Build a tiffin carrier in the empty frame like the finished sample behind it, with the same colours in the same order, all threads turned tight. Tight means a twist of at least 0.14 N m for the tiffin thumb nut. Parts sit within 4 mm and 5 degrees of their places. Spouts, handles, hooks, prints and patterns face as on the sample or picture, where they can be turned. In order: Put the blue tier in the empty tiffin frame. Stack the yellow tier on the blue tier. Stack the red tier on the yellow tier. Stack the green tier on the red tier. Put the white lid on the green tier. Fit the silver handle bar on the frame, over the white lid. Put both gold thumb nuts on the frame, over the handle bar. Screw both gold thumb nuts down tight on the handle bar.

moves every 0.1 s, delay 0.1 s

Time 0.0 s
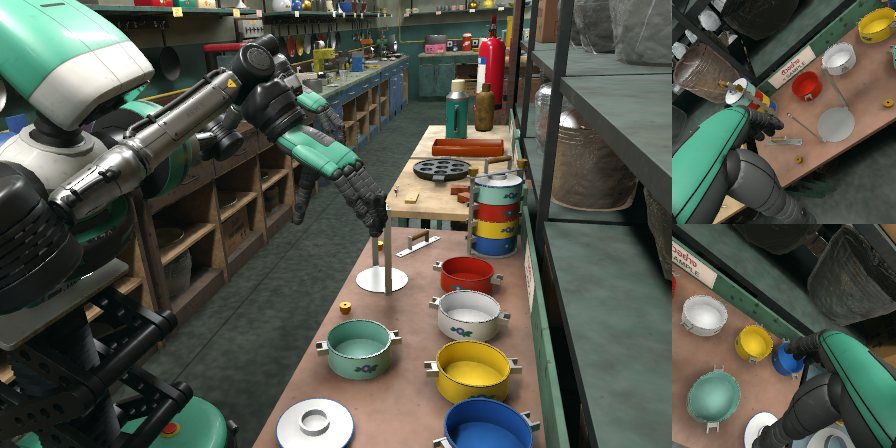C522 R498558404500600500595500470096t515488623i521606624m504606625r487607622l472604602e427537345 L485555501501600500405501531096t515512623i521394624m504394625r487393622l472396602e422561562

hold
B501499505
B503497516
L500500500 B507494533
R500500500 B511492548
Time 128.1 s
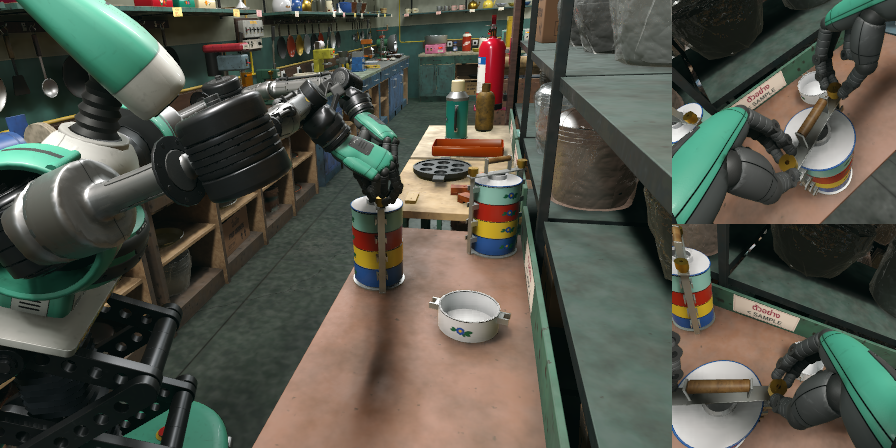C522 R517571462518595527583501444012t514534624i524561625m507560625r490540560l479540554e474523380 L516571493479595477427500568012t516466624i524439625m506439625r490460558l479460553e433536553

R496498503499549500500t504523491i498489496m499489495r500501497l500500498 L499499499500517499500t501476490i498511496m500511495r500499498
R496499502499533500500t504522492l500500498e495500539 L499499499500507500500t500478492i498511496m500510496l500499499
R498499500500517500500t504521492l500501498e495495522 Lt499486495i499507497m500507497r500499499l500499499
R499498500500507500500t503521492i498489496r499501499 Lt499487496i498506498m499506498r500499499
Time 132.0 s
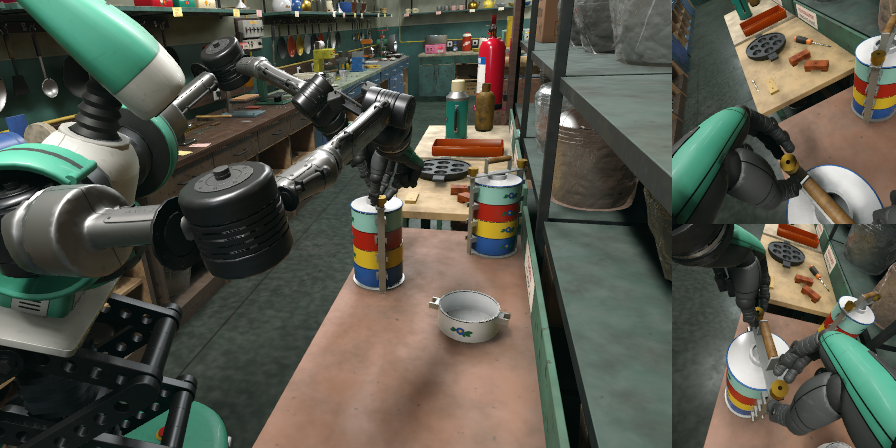C522 R518570462475595518555499584027t515526624i524568625m506568625r490540566l478539559e475541362 L515571492529595489465500406026t515474624i524433625m506432625r490460566l478461559e438514539

R500500499
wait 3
R500500501t500503500i500496500m500496500 L500500500t500496500i500503500m500503500
R500501502t500505500i500495500m500495500 L501500501500502500500t500495500i500504500m500504500
R500501501500501499500i500495500m500495500 L501500501500506500500t500495500i500505500m500504500
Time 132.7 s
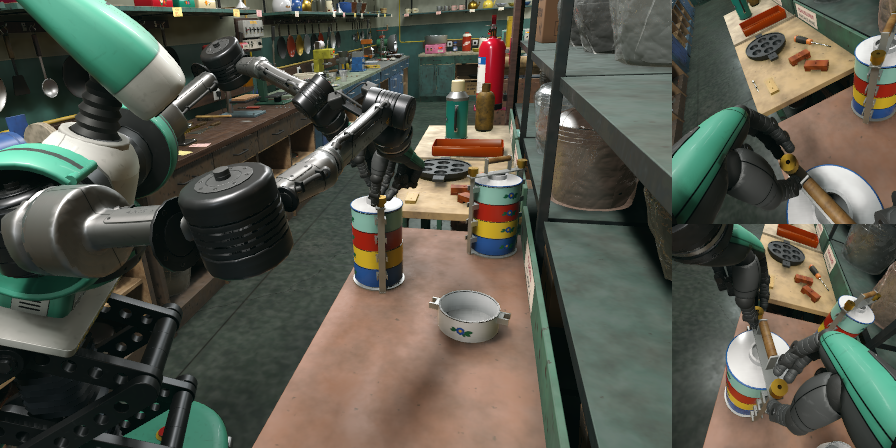C522 R518570462475595518555499584024t515527624i524566625m506566625r490540566l478539559e475541362 L516571492529595489465500406023t515472624i524435625m506434625r490460566l478461559e438514539

R500500500500502499500t500504500i500495500m500495500 L500500501500512500500t500495500i500505500m500504500
R499499500500506500500t501500500i499500500m500499500 L500499501500521500500t500496500i500505500m500499500
R499499500500512500500t501512496i499495498m500494497r500500499l501500499e496491493 L500499501500530500500t501489496i499505498m500505498r500500499l501500499
R498499499500521500500t503525490i498489495m499489494r500500497l501500497 L500500502500539500500t502477490i498510495m499511495r500500497l501500497e473519532
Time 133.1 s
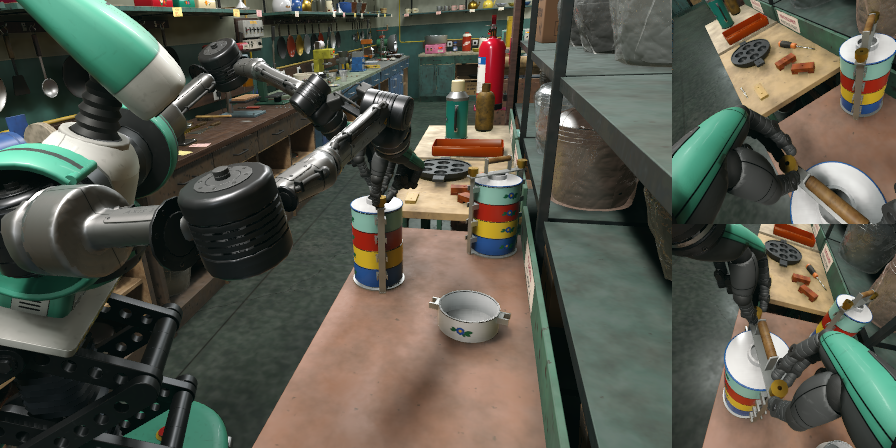C522 R518570463476595519560499580017t515530624i524562625m506562626r490540566l478539559e474539361 L516571493526595483445500416016t515468625i524439626m506436625r490460566l478461559e432516546

R498499499500530500500t504532485i498485494m499485492 L501500502500545500500t504468484i497515493m499516493
R497499499500538500500t504530487r500500497 L501500503500548500500t504470486r500500497
R497498499500543500500i497486495m499484493r500500497l500500498 L502499503499547500500t503470486i498515494r500500497l501500498
R497498499501546500500l500500498e496472512 L502499503499547500500l501499498e489523514
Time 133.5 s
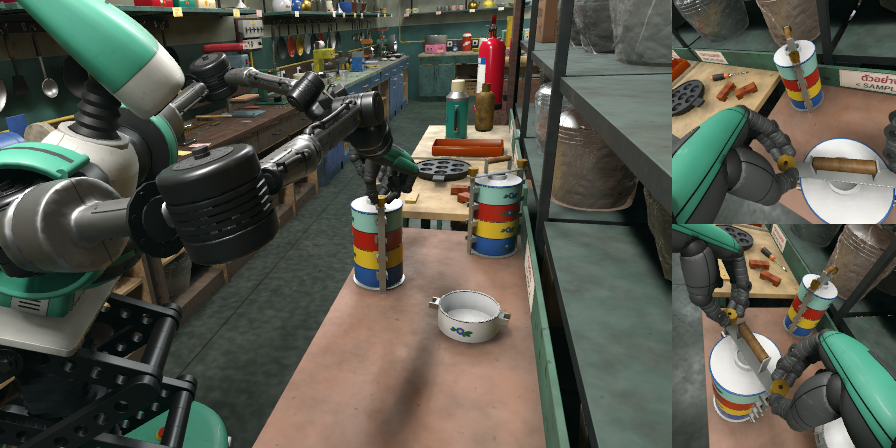C522 R518571462487595528588499547012t515534623i524560624m506561624r490540563l479539556e471531358 L516571493511595472407500464012t516465623i523439624m506438624r491460563l479461556e423525556

R497498500501547500500i497485494r500500497l501501498 L502499502499546500500r500500497l500499498
R497499500500547501500r500500497l501501498 L503500502499546500500r499500497l500500498
R497499500500547501500e503481541 L503499501499546500500
R498498501500548500500t503530487m500486493r500501498l500500498 L503499500499546500500t502470486r500499498l500500498
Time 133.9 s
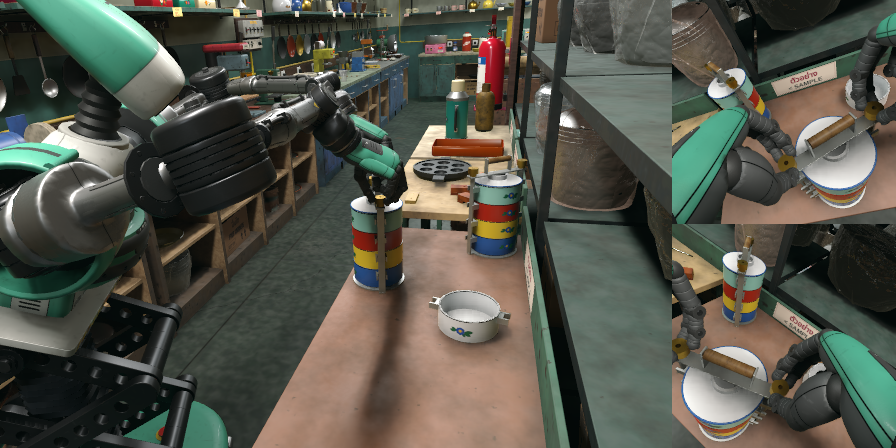C522 R517571463506595531599499484012t515533623i524560625m505560624r491540559l479540554e472522370 L516571493491595471404500528011t516465623i524440624m506438624r490460559l479460554e425531557

R498498501500548500500e501488554 L502499500499544500500
R498498501500547500500 L501499499499536500500
R497499501500544500500t503529487r499501499l500501499 L500499499499525500500r499499499l500499499
R497498501500535500500e497502540 L500499499500513501500
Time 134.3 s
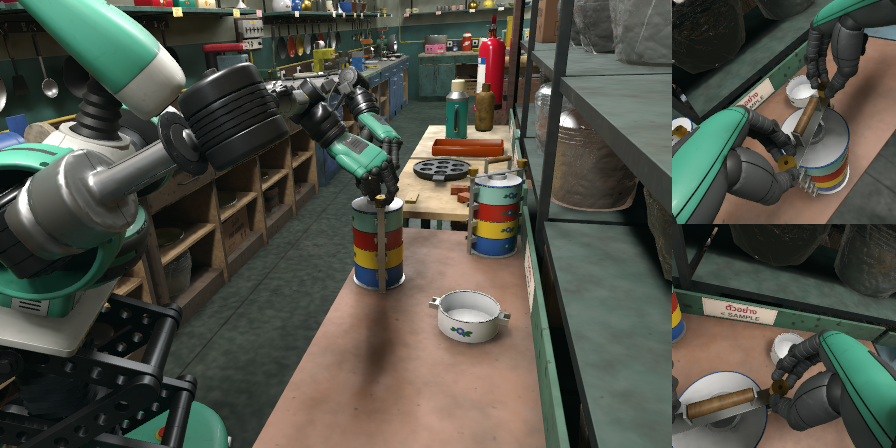C522 R517571463524595522568500427011t515534623i524560625m505560624r491541558l479540552e472520390 L517571493478595479433501574011t516465623i524440624m506438624r491459558l479460552e435535552

R498498501500524500500t503528488i497486495m501487494r499501499 L499499500500505501500
R499498500500513500500 Lt501471486r500499499l500499499
hold
Rt503526489i498487495m499487494r500501499
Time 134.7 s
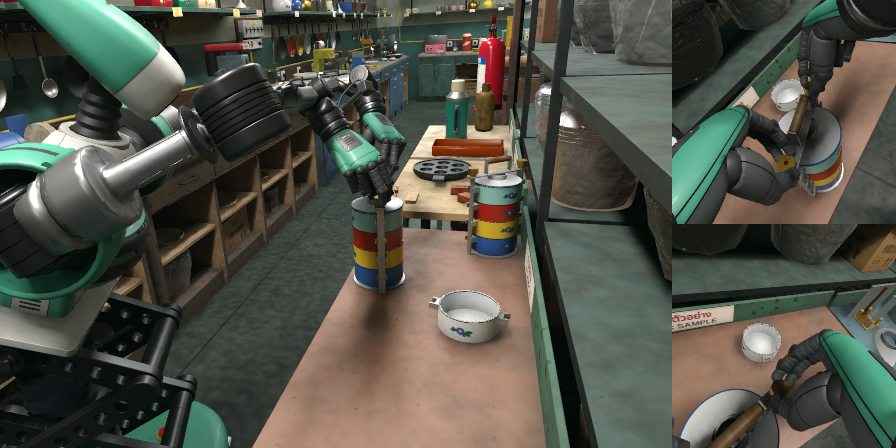C522 R517571463528595514543500410012t514533623i523560625m506560625r490542557l479541552e472520398 L517571494476595480438501579011t516465623i524440624m506437624r490458557l478459551e437535551

Rt503525490m499488494l500500499
Rt503522491i498489495m500489495 Lt501473488i498513495m500514494r500499499
R499498499t501510497i499495498m501495498 Lt500488496i499506498m500507498r500499500
R499498498t500499500i500501500m501500500r500499501l500500501 Lt500501500i500499500m499500500r500501500
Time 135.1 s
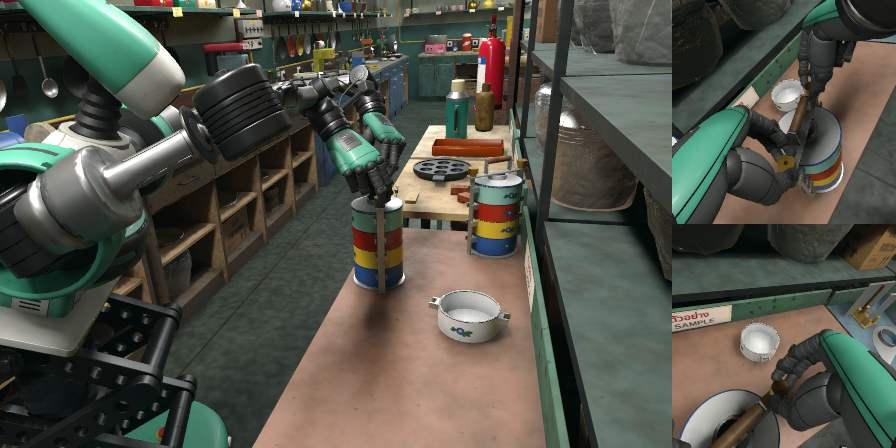C522 R517571463528595514543500410012t514533623i524560625m506560625r490542556l478541551e472520398 L517571494476595480438501579012t515465623i524440624m506437624r490457556l478458551e437535551

R499497498500499500500i500501500m500501500 Lm499499500r500501500
Rt500499500i499502500m500502500 Lt500501500i500498500m500499500
R499499500500497500500t500500499i499502500 Lt500501500i500498500m500498500
R500500500500494500500t500498499i500504500m500504500 L499500500500499500500t500503500i500497500m500497500
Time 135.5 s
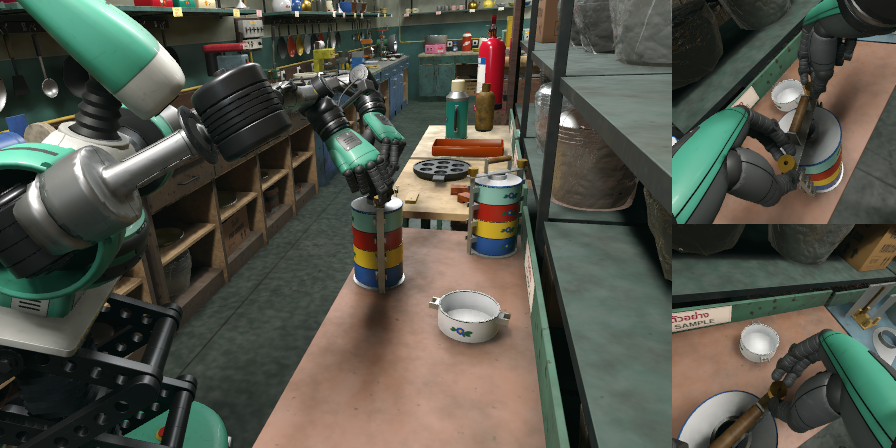C522 R517570463528595514544500410018t514529624i523562625m506562625r490541557l478541552e472520397 L517570494476595480438501579016t515467624i524437625m506435625r490458556l478458551e437535551

R501500498500478500500t501496500i500506500m500504500r500500502l501498502 L499500499500497500500
R501499497501458500500i500504500m500504500r500499506l500499503e502494452 L499499500500494500500t500503500i500499500r500500501l500500501
R502499496501447500500t501498501l501498504 L499499500501480500500t500503500m500501500r500500503e483500512
R501499497500446500500l501499505 L498499500501463500500t500503500i500499500r500501503l501502505
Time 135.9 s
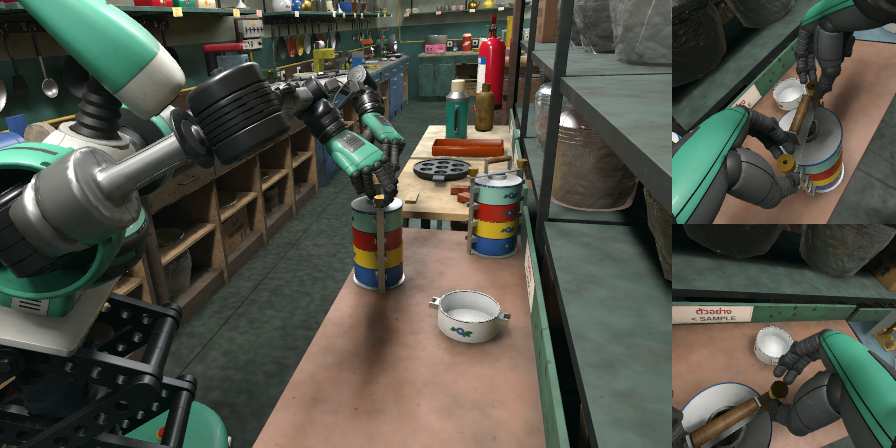C522 R517570463521595524576500434026t515526624i523567625m506567625r490540561l478540554e472519381 L516571494477595479433500574022t515471624i524435625m506432625r490458556l478458551e434535553

R501500499500448500500r500500502e498514446 L497499501500453499500m501500500r500501506l500501503
R502499500500451500500r500500502 L497497500499452499500t500502501i500498501r500501505l501502505
R503499499501453500500r500500502l500500502 L497498499499453499500l501501504
R503501499501454500500r500500502 L497500498500454500500r500500502l501501504
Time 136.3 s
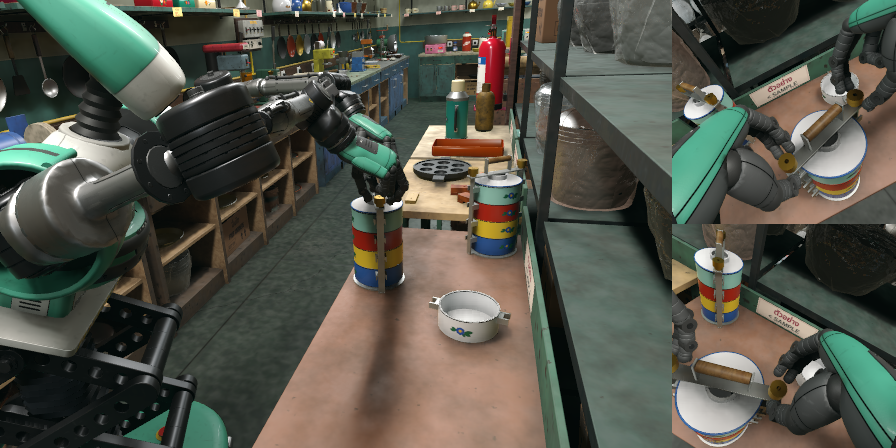C522 R517570462501595531600499499027t515526624i523567625m506567625r490540564l479539558e471526362 L516570493494595470402500521026t515474624i524433625m507433625r490460563l478460556e422529558

R504501500501454500500e500523480 L498500498500454500500r500500502l500500502
R503500501501455500500e503522492 L498499498500452500500r500500502
R503499502501457500500 L498498498500447500500
R502499501501463500500 L498498498500445500500
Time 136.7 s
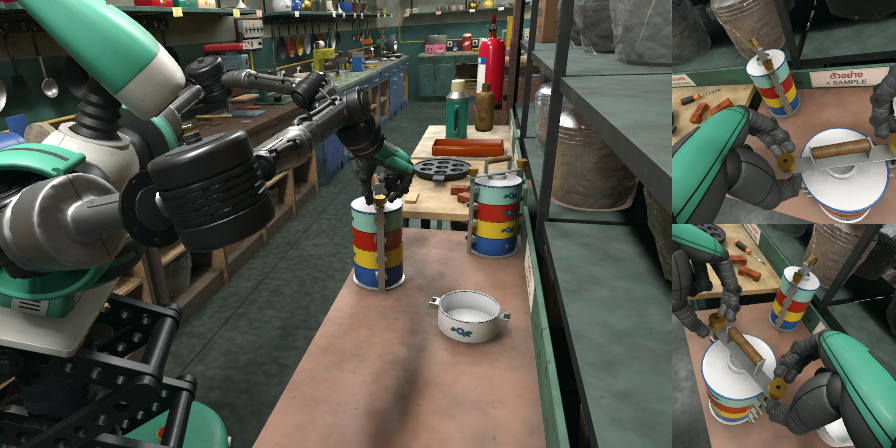C522 R518570462482595526581499559027t515526624i523567625m506567625r490540566l479539560e472535358 L516571493514595471410500457027t515474625i524433626m507432625r490460565l479461559e424519553

R501501501501472500500 L499499498501449500500e533476463
R500500501500482499500 L500499498501458500500e533492469
R500500501500491499500 L499500498500471501500e527504479
L499500499500482501500
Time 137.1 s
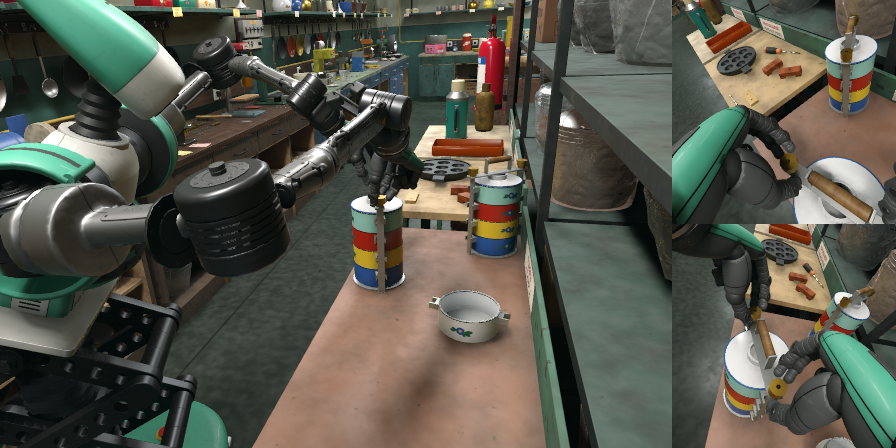C522 R518570462475595518556498583027t515526624i523567625m506567625r490540566l479539560e474540362 L516571493529595485454500411026t515474625i524433626m507432625r490460565l479461559e436514541

L499500500500491500500r500500501
Ll500500501
hold
hold
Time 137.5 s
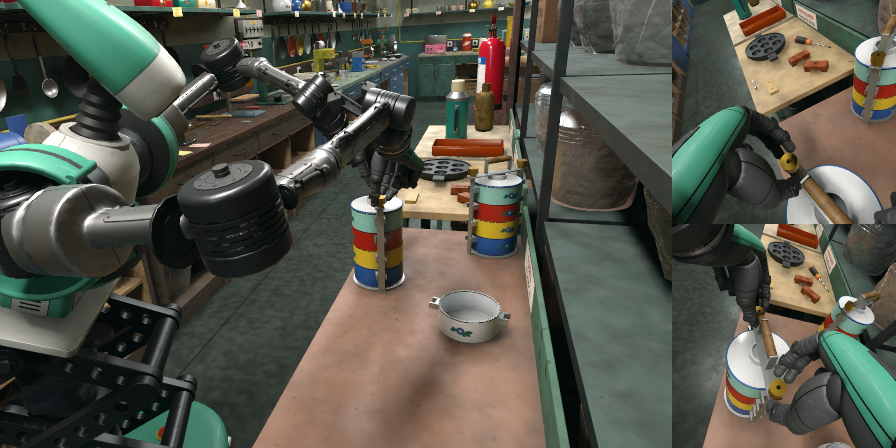C522 R518570462475595518555498584027t515526624i523567625m506567625r490540566l479539560e474540362 L516571493530595489465500406026t515474625i524433626m507432625r490460566l478461560e438514539

Rt500504500i500498500m500497500 L501499500500501501500t500495500i500505500m500503501
R499500500t500505500i500492500m500496500 L502499500500503501500t500494500i500506500m500505501
R498499500500501500500t500505500i501494500m500495500 L502499501500507500500t500494500i500506500m500505500
R499499500500502500500t500504500m500495500 L500500501500511500500t500495499i499501499m500506499
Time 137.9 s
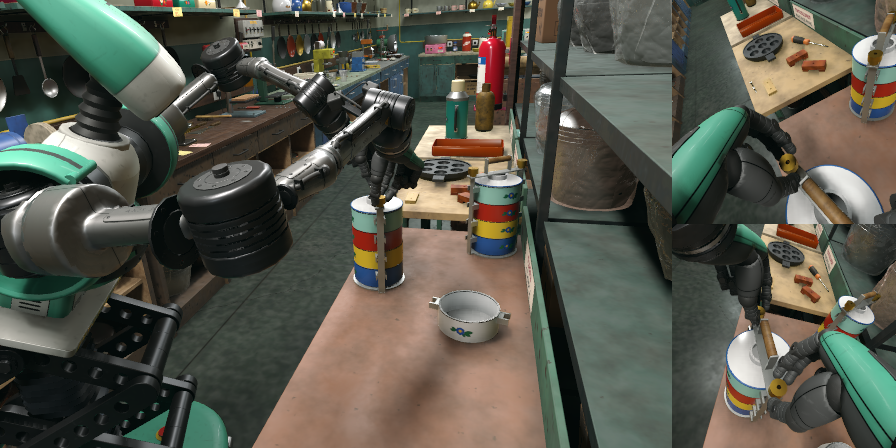C522 R518570462475595518555498583018t515530624i524562625m506564625r490540566l479539560e474540362 L516571493529595487461499408017t515469625i524437626m507436626r490460566l478461560e437514540

R499499500500506500500t500499500i500503500m500495500 L500500501500521500500t501493498i499505498m499504498r500500499l501500499
R499500500500511500500t501507498i499497499m500498499e496491493 L500500501500530500500t502480493i498511496m499509496r500500497l501500497
R498500500500521500500t502520493i498490497m499494496r500500498l500501498 L500500502500539500500t503472487i497517494m499513493
R498499499500530500500t503525491i498487496m499492495r500500497l501500497 L501499502500545500500t502477491i498513496m500510496r500500497l501500497e472523531
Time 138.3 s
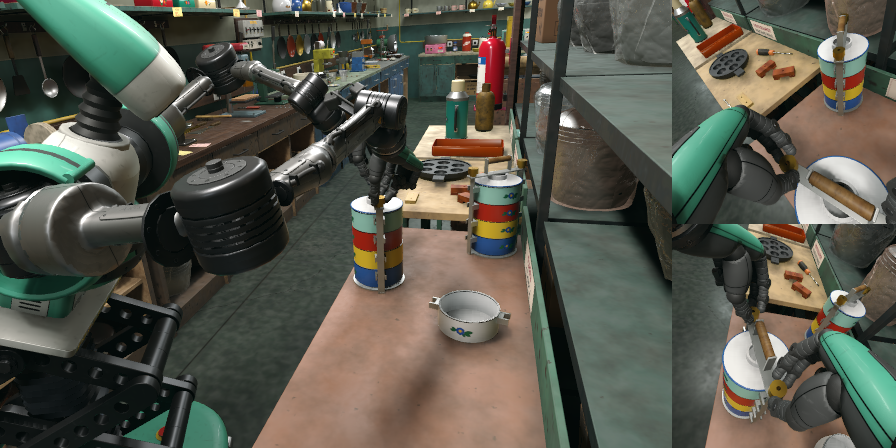C522 R518570462478595522568499573014t515531624i523561625m506560624r490540565l479539559e473537359 L516571493521595478429500430012t515466624i524438625m506439624r490460564l479461558e430518549

R497499499500538500500t503520493i499491497m500493497l501500497 L501499502500548500500t502476490i498515495m500511495r500500497l501500497
R497499499500543501500t504524491i498488496m500491496r500500497l501501497 L502499502500547500500t503472487i497517494m500514494r500500497
R496499500500546501500t505527489i498487495m500489495r500500497l501500497 L502500502500547499500t503470485i496517493m499515493r500500497l500500498
R497499501500547500500t506531486i497484494m499486493l500500498e499474524 L502500501499547499500t503470486m499514493r500500497l500500498e499521508
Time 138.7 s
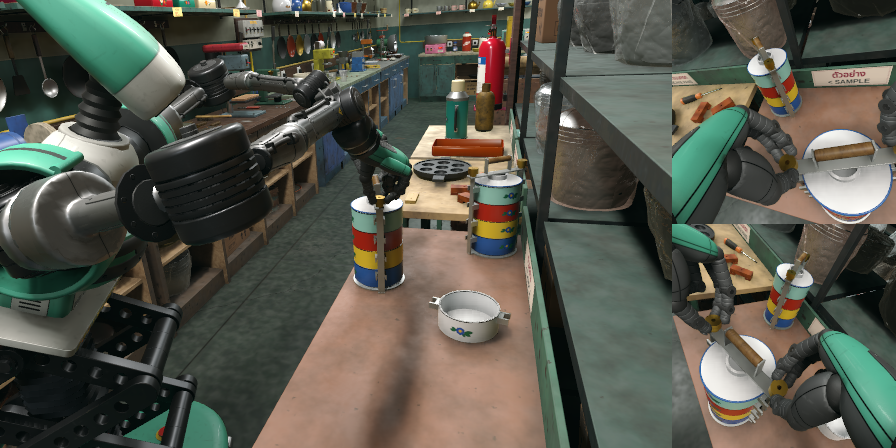C522 R517570462493595531597500525013t513533623i524561625m506561624r490540561l479540555e470527359 L517571493503595470401499488011t515465623i524439625m506439624r491460560l479461555e422527557

R497499501500547500500r500500497l500500498 L502500501500547499500t503471487m499514494l500500498
R497499501500547500500t507530486l500500498e502479541 L502500501500547500500m500513494r500499497l500499498
R497499501499548500500t508530486r500501497l500501498 L502500500500546500500
R497499502499549500500e501488554 L502500500500546500500t502472487i498516494m500512495l500499499
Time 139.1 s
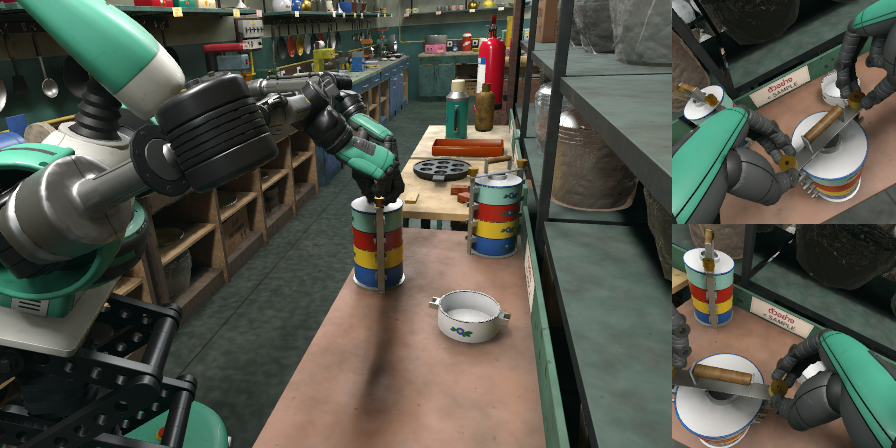C522 R517571462513595530592500461012t513534623i524561625m506561624r490540558l479540553e471519374 L517571493485595473414500550011t516466624i523439625m505440624r491459557l479460552e428533556

R497499502500548500500 L501500499500538500500r499499499l500499499
R498499502500547501500t507529487r500501499l500501499e497498556 L500499499500526500500
R498498502500538501500 L499499499500514500500t501473488i498515494m500511495r499499499l500499499
R498498502499526500500t507528488m499487494l500501499
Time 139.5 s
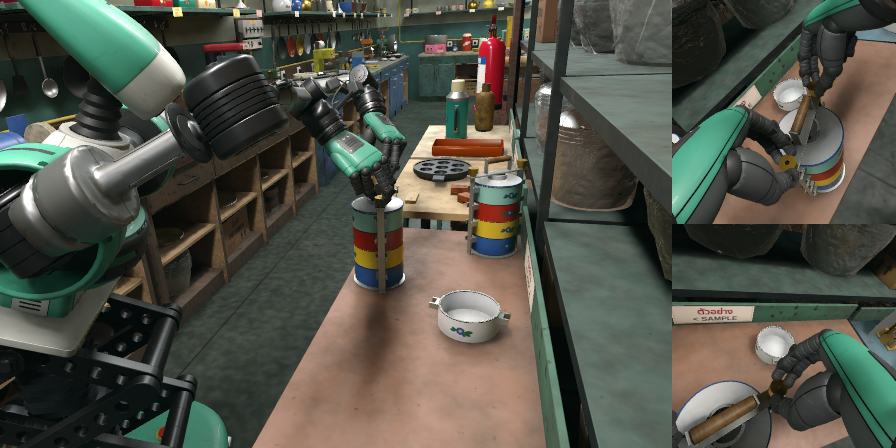C522 R517571463527595517551500414012t514534623i524561625m506561624r490541557l478541552e471518395 L517571494476595481440501580011t515465623i524439625m505439624r490458556l478459551e437535550

R498498501500513500500t507527489i498485494r499501499 Lt501474489r500498499
Rt506519493i498489496m500491496 Lt501475489i497514495
Rt505518493m500492496r500501499
R499499500500500500500m500493497 Lm501511495
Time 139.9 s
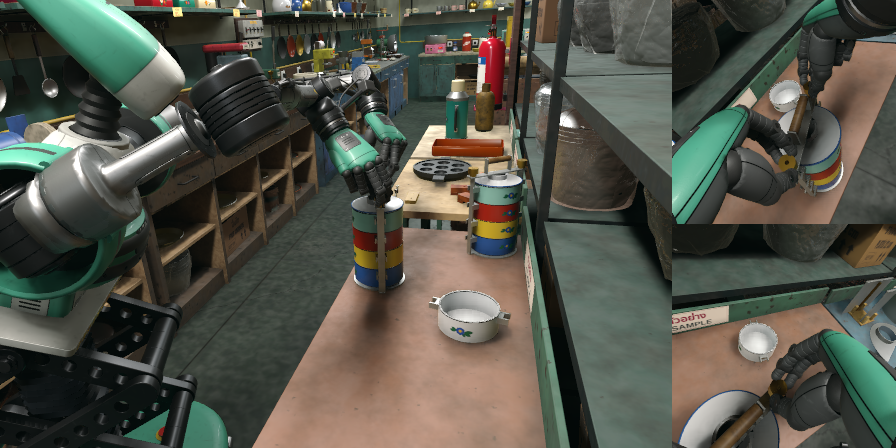C522 R517571463529595513541500409013t515533624i524561625m506560624r490542556l478542551e471519399 L517571494476595481441501581011t514465623i525440625m505439624r490457556l478458551e438535550

Rt504516494i498490496 Lt501477491i497512496m500510496
R499498500500499500500t502508498i499495499m500497499 Lt501490496i498505498m500505498
R499498500500496500500t500500501i501500500m500501500 Lt501500500i500500499m499500500
R499498499500485500500t500499500i500501500 Lt500501500i500499500m500499500
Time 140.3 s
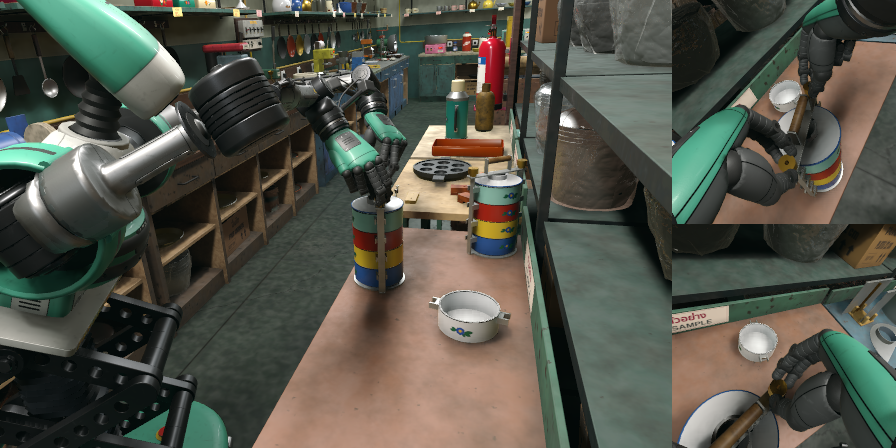C522 R517571463529595514543500410014t514532624i524562626m506561624r490543556l478542551e471519398 L517570494476595481441501581013t514467624i525439625m505438625r490457556l478458551e438535550

R500499498500472500500t500499500i500502500m500502500 L499500500500499500500t500501500i500499500m500499500
R502499497500457501500t500498500i500502500m500502500e503497449 L499500500500497500500t500501500i500498500m500498500
R503500497500445501500t500496500i500503500m500504500 L500500500500494500500t500503500i500497500m500496500
R503500497500440500500t500495500i500503500m500505501r500498504l500498504e499509434 L499500501500480500500t501506500i500495500m501494500r500502504l500501504
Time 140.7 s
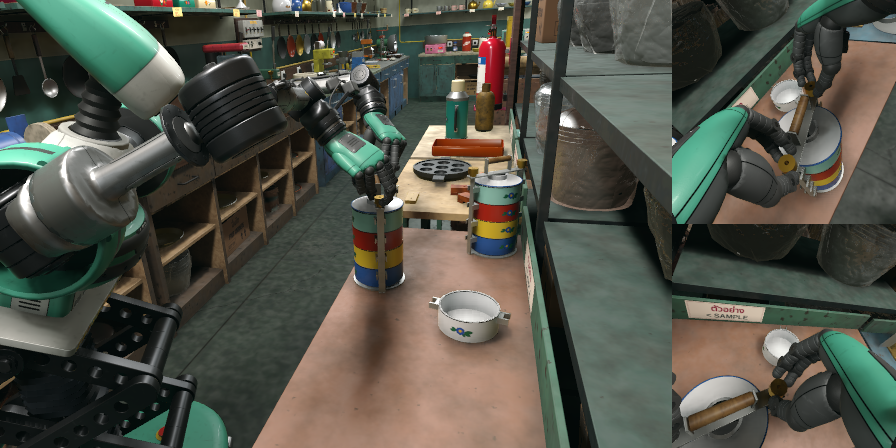C522 R517570463517595526584500445020t514530624i524565626m506564625r490543556l478542551e472518380 L517571494476595480438501578018t514469624i525436625m505435625r490457556l478458551e437535551

R502500498500441500500i500502500r500499503l500499503 L498499501501461500500i499496500l500501503
R502499499501444500500r500498507l501498506 L496498501500451500500i499498500m501499500r500502507l501502506
R502500500501448500500e498524463 L496498500500451499500r500500504l500500503
R504500500501451500500m501500500r500500503l500500503 L498499499499453499500r500500504l500500503
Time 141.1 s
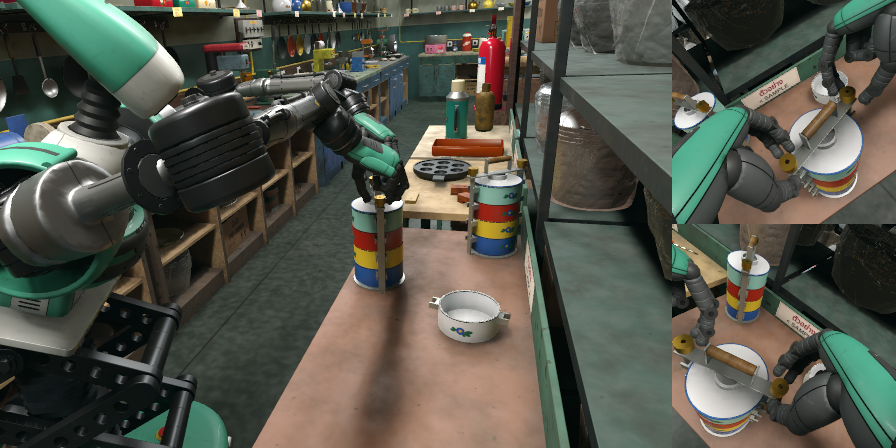C522 R517570463494595530598499521026t514526624i524567626m506567625r490540562l479539557e471526360 L516571494491595471405500530027t515474624i524433625m506432625r490459562l478460556e424530557

R504500500501454500500r500500502l500500502 L498499498499454500500r500500502l500500502e489482499
R503500501501457500500r500500502l500500502 L497499498500454500500r500500502
R502500501501463500500 L498499498500452500500t500500501r500500502
R501500501501473500500r500500502 L498498498500448500500l501500501e520474477
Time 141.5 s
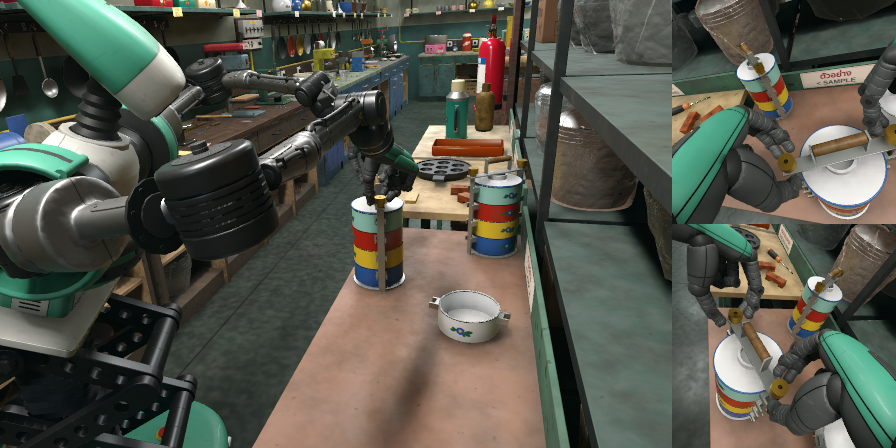C522 R518570462478595522569499572026t514526624i524567626m507567625r490540565l478539559e473536359 L516571493511595470406500466027t515474624i524433625m506432625r490459565l478460558e422522555

R501500501501483500500 L499499498500446500500r500501501
R500500500500492500500 L499499498501451500500r500501501
L499499498501459500500l500501501e530487469
L499499498501471500500e525501480
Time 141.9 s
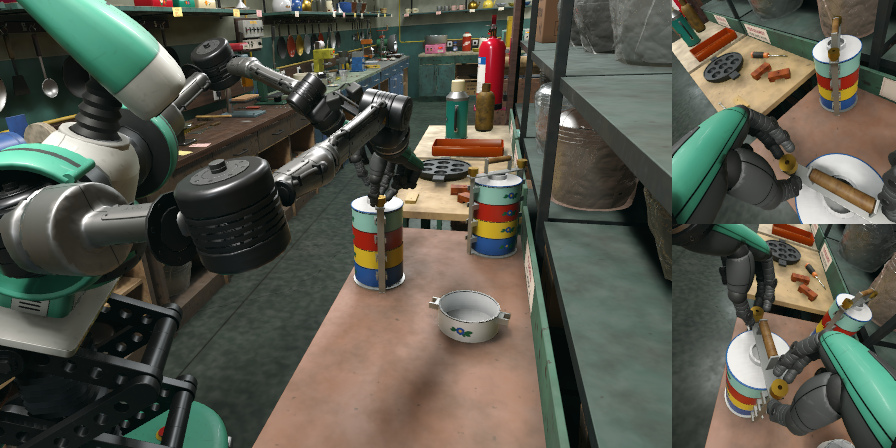C522 R518570462475595519557499582026t514526624i524567626m507567625r490540566l478539559e474539361 L516571493527595483447500415027t515474625i524433625m506432625r490460566l479460559e433513543

L499500499500481501500e519508489
L500500500500491501500
L500500500
hold
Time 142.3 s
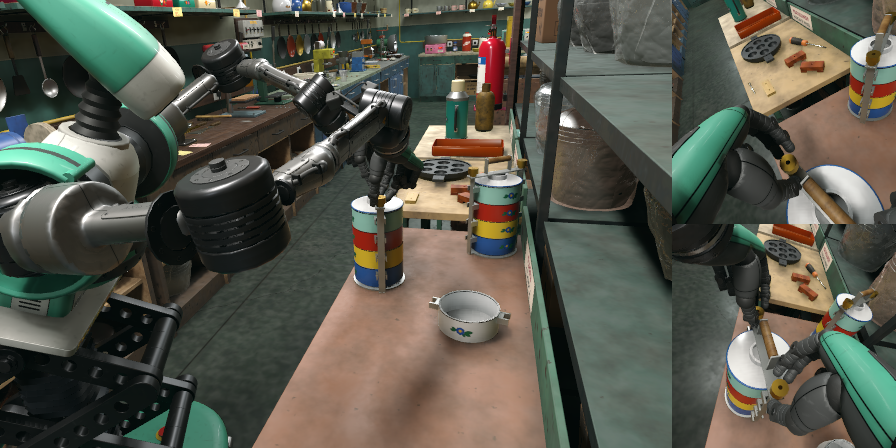C522 R518570462475595519557499582026t514526624i524567626m507567625r490540566l478539559e474539361 L516571493529595488462500407027t515474625i524433625m506432625r490460566l479461560e438515540

R500499500
Rt501503501i500495500m500496500 Lt500495500i500503501m500503501
Rt501504501i500494500m500495500 L500499500500501500500t500494500i500504501m500508501
R500500500t501505500i500494500m500495500 L500499500500503500500t500494500i500505500m500504500
R500500500500501499500t500506500i500495500m500494500 L500499500500507500500t500495500i500507500m500501500
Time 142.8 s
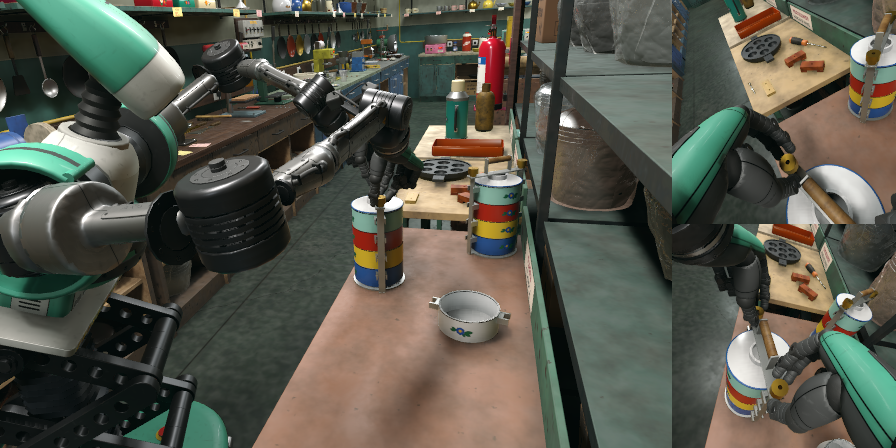C522 R518570462475595519557499582019t515529625i524563626m507564626r490540566l478539559e474539361 L516571493529595488461500408019t515470625i524436626m506436626r490460566l479461560e438515540

R500500500500503499500t500504499i500498499m500498499 L500500501500513500500t500494498i499504498m500503498r500500499
R499499500500507500500t501517494i498492497m499493496r500500498l501500499 L500500501500523500500t501485494i498508497m500509496r500500497l501499498
R499500500500513500500t503528488i497487494m499487493r500500497l501500497 L500500502500533500500t502478491i498510496m500512495
R499499499500523500500t504531486i497485494m499485493e493483491 L501499502500541500500t502476491i498512496m500513495r500500497l501500497e472520531
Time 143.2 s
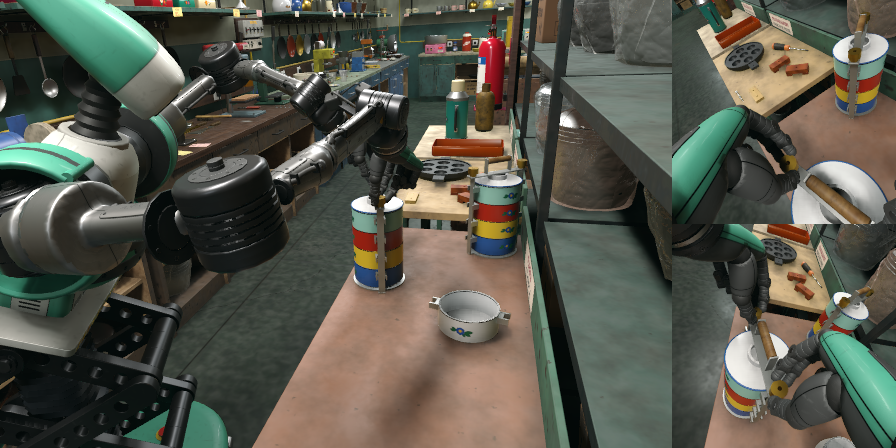C522 R518570463477595520563499578014t515532624i523560625m506562625r490540565l479539559e473537360 L517571493525595482441500420013t515466624i523439625m506437625r490460565l479461559e432518547

R498499499500532500500t504532486i498485494m499485493r500500497l501500497 L501499502500546500500t503473489i498514495m499514494r500500497l500500497
R497499499500539500500m499484493r500500497l500500498 L501499502500547500500t503470486i498515494m499516493r500500497
R497499499500544501500m499484492l500500498e495473506 L502500502499547500500r500500497l500500498
R497499499500546500500t504530486r500500497l500500498 L502500502499547500500i497515494r500500497l501499498
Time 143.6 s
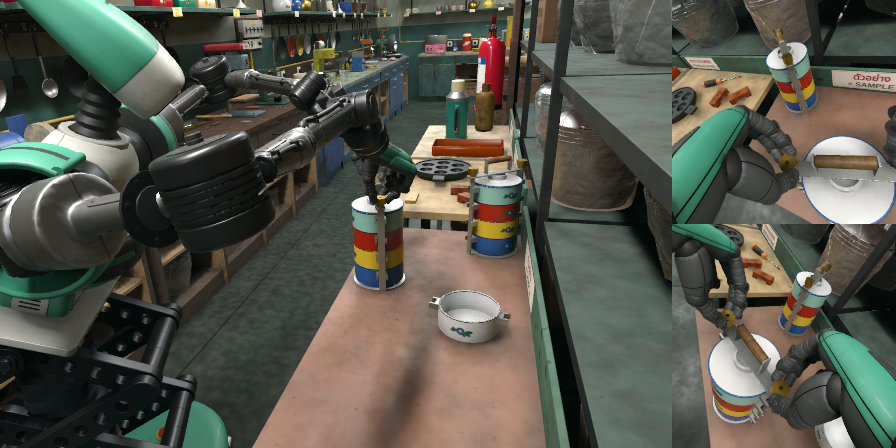C522 R518571462488595529591499542012t515533624i524559625m506562625r491540561l479539555e470528359 L516571493509595471405500470011t515465624i525440625m506438625r490460561l479460555e423526557

R497499500500547500500t504528488i497487495m499485493l500501498e499474528 L503500502499547500500l501499498e502520506
R497498501500547500500t504527489i497488496m499486494r499500497l500501498 L503500501500546500500t504472487m499515493r500499497l500499498
R497498501500547500500t504525489m499487494r499501498l500501498e501479546 L503500501499546500500t503473488i497514495m499514494l500500498
R497498501500548500500t504525490i497488495l500501498 L502500500499545500500
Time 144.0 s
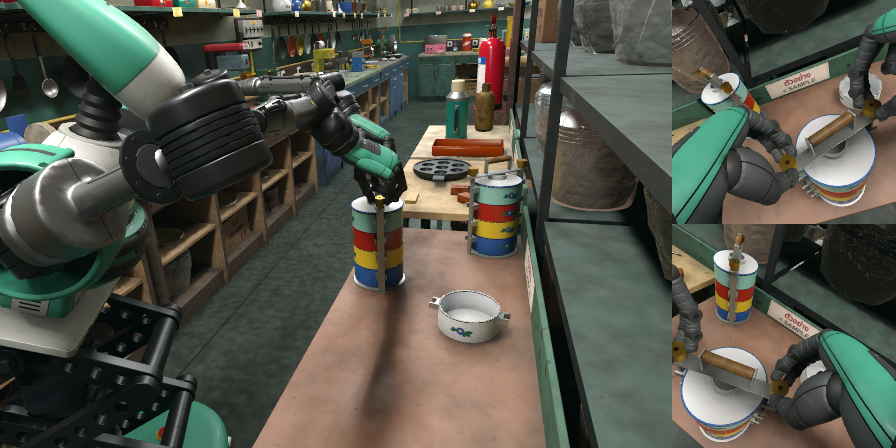C522 R517571463507595531598499478012t515533624i524559625m507562625r490540558l479540553e471518372 L517571493489595472406500534011t515465624i524440625m506438625r490460558l479459553e427533557

R497499501500549500500t503523491i497489496m499488495r500501499 L501500499499543500500t503475489i497513495m500513494r499499499l500499499
R498499502500547500500t503522491r500501499l500501499e498496554 L501500499500533500500t503476489
R498498502500542500500i498490496 L500499499500522500500t503476490r500498499
R498498502500532500500m499489495r500501499 L499499499500511500500
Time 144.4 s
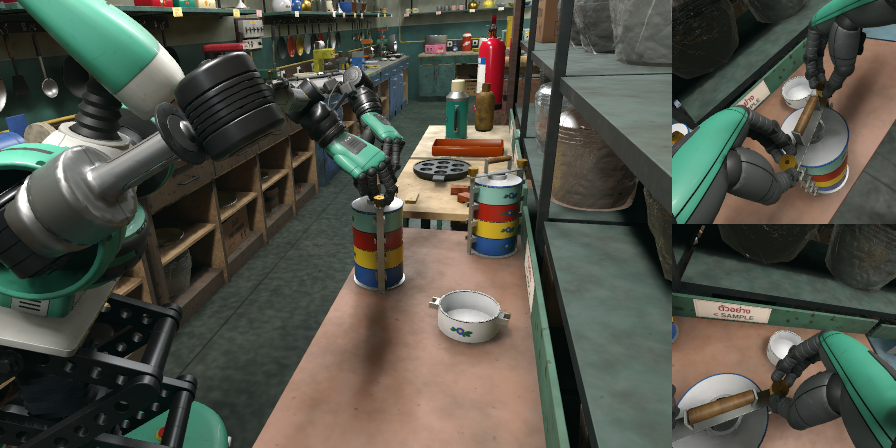C522 R517571463525595521564500423013t515533624i523559625m506561625r490541557l478542551e471516393 L517571494477595480436501576011t516465624i524439625m506438625r490459556l478458551e437536551

R498498501500521500500 Lt502475489r500498499
R498498500500511500500t503524491i498489496m500488495r500502499 L499499499500501501500
Rt504525490i498488495m500487494
hold
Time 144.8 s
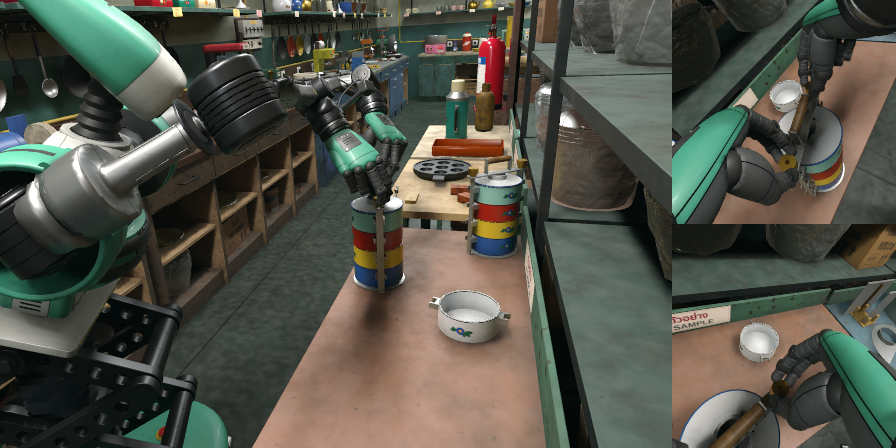C522 R517571463529595513541500409012t515533624i524559625m506562625r490543556l478542551e470518399 L517571494476595481441501581011t515465623i524439625m506438625r490457556l478458551e438536550

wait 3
R499497500 Lt502480492i498511496m500510496l500500499
Lt502483493i498510496m500509496
hold
Lt502481493
L499499500t502479492m500510496
Rt503521493i498491497m500490496 Lt502483494i498508497m500508497
R499497499500498500500t501508498i499496499m500496499 Lt501493498i499503499m500503499
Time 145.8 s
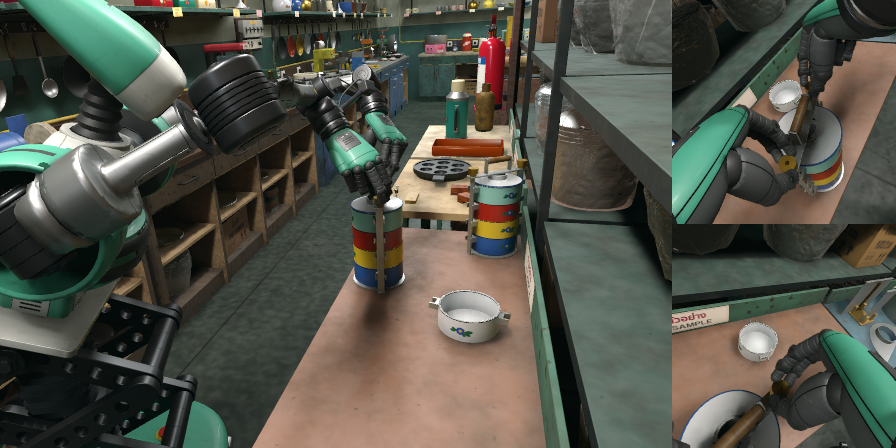C522 R517571463529595513541500409012t515533624i524559625m506561625r490543556l478542551e470518399 L517571494475595481441501581012t515466623i524440625m506438625r490457555l478458550e438536550

R500498499500495500500t500499500i500501500m500501500 Lt500501500i500499500m500499500
R500498499500483500500i500501500 L499499500500498500500t500501500
R501498498500469500500t500499500i500502500m500502500e502493465 L499499500500495500500t500502500i500499500m500499500
R501499497500454500500t500498500i500502500m500502500 L499500501500483500500t500502500i500498500m500498500e485499511
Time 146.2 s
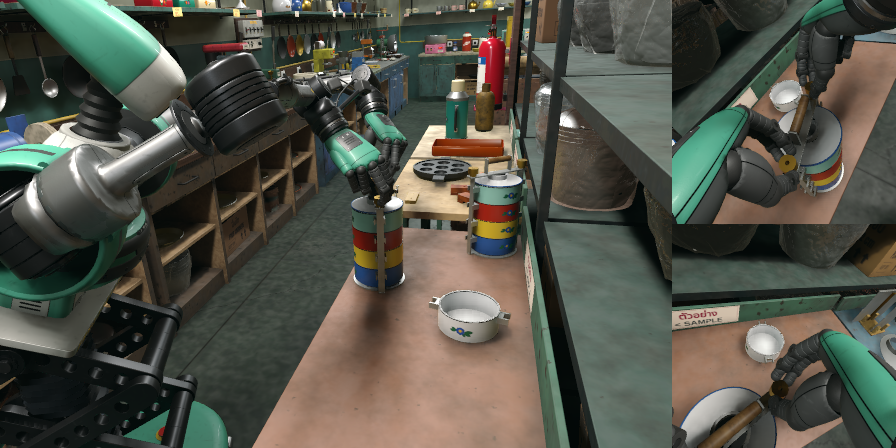C522 R517570463525595519561500420017t515531624i524561625m506563625r490543556l478542551e471517392 L517571494476595480438501579016t515468624i524438625m506436625r490457555l478458550e437536550

R502499497500445500500t500495500i500505500m500505500r500499501l500500501 L498500501501470500500t500503500i500497500m500497500
R501500497500444500500i500505500m500503500r500498504l501498503e500511437 L497500501500459500500i500497500
R502500498500448500500r500499503l501497504 L497498500500455499500i500498500m500499500
R502500499500452500500r500498506l500499503 L497499499500454499500t500502500r500501501l500501501
